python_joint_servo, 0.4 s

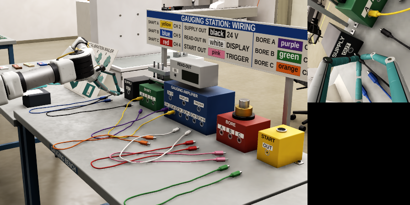R joints 111 -5 -90 75 -130 78 77, 740 242 901, 76 10 -64, -64 -9 -77, 6, tips 0 -5 197, 11 6 199, -10 6 199. Torso joints 185. Base. Camera 97 -1699 1447, 38 88 -28, 92 -39 -1
arm.servo_j([1.943, -0.081, -1.568, 1.310, -2.277, 1.359, 1.346])
arm.gripper.move(0.006)
arm.move_thumb(0.000, -0.005, 0.197)
arm.move_index(0.011, 0.006, 0.199)
arm.move_middle(-0.010, 0.006, 0.199)
torso.move(0.185)
base.move(0.000, 0.000, 0.000)

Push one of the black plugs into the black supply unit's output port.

arm.servo_j([1.930, -0.102, -1.564, 1.221, -2.278, 1.316, 1.292])
arm.gripper.move(0.013)
arm.move_thumb(0.000, -0.002, 0.196)
arm.move_index(-0.018, 0.000, 0.187)
arm.move_middle(0.019, -0.001, 0.186)
